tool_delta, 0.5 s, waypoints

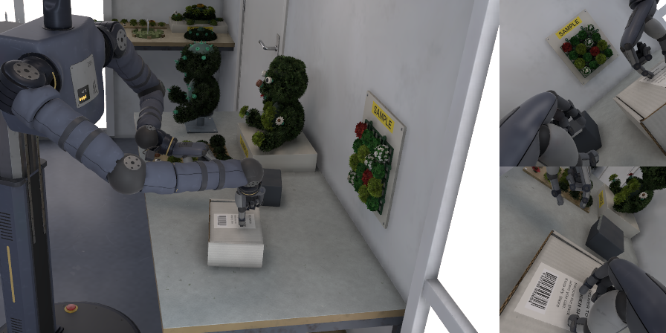R 48 949 1578, 1 100 0, 9 0 100, 20, tips 15 22 124, 15 70 125, 6 44 75, -10 40 66, -21 39 59. L -52 926 1770, 58 81 -5, -81 58 8, 25, tips 15 -19 125, 15 -75 126, 6 -43 75, -10 -40 66, -22 -40 59. Base. Camera 1038, 3 45 89, 100 -7 0

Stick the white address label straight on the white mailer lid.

R504499489501501500501t500501500i500501500m500500500r500500500l500499500 L500501502500500500501t500500500i500500500m500500499r500500500l500500500 B500500500
